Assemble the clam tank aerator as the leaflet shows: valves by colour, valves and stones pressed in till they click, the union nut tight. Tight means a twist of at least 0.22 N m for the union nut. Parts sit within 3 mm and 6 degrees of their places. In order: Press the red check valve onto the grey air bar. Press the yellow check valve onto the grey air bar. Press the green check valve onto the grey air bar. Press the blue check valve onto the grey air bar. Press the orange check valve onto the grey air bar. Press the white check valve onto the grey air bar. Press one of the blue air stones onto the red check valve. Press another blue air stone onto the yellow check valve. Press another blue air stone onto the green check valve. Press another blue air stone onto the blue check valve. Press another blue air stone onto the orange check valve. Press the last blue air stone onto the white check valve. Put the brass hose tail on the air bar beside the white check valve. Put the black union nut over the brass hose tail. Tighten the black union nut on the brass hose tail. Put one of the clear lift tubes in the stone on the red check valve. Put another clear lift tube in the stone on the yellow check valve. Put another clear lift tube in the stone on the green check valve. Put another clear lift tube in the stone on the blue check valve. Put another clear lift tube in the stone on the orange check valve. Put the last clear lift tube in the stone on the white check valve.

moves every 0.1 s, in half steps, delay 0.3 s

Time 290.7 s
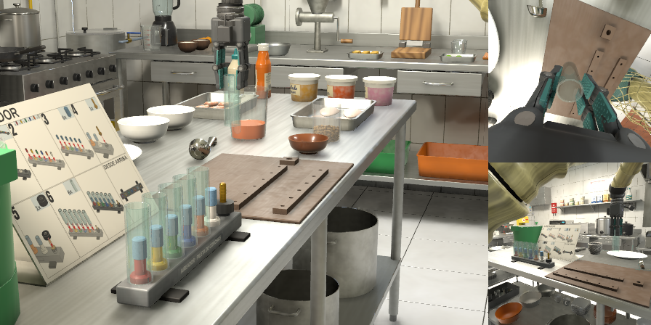C513 R490564725500600501595500468037e605477746

R495498386e465474452
R495498386e464476449
R492498389e463478447
R493500392e463480444
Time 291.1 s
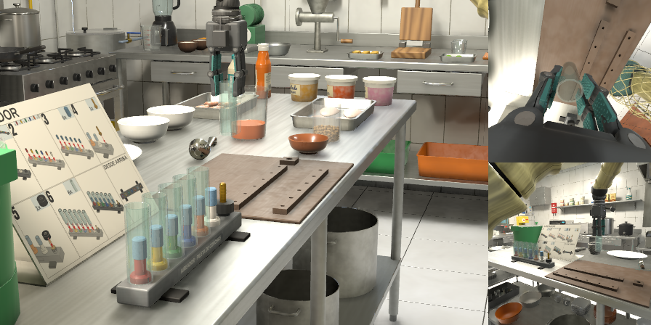C513 R488565702500600500595500468037e598471736

R493500392e462480441
R492498389e461482440
R492498389e462484438
R494500390e462486434
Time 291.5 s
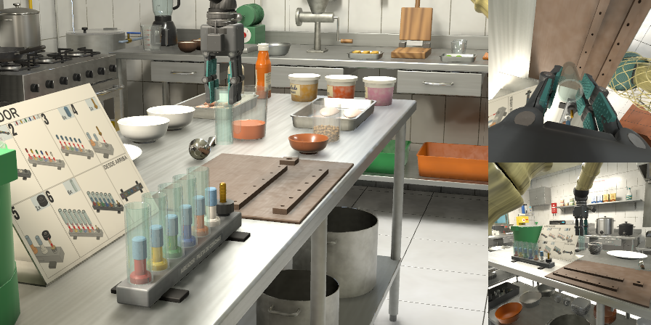C513 R487565677500600500595500468037e590465724

R493500392500500500500e463488432
R494498390e465492431
R492498389e466492429
R493498392e468494428
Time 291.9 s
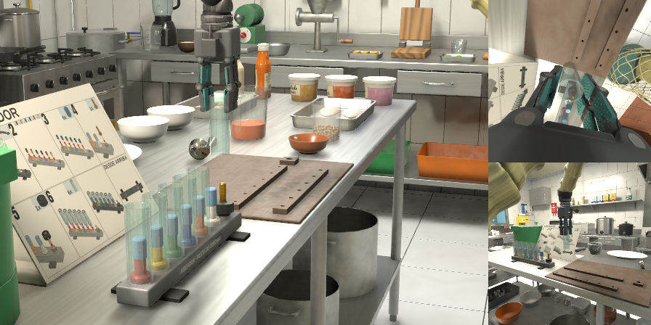C513 R485565652500600500595500468037e581461709

R492500396e470496430
R494500405e473500436
R496498427
R496498452
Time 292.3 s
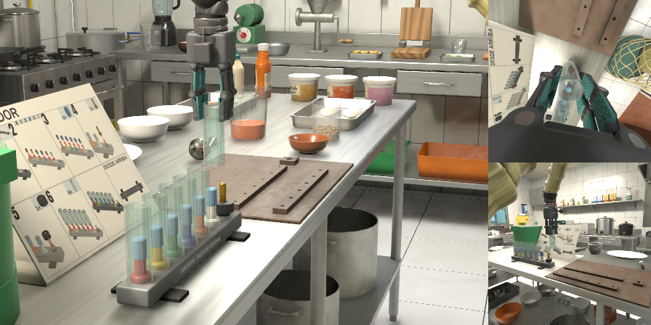C513 R484565628500600501595500468037e573459693

R498498477
hold
hold
hold
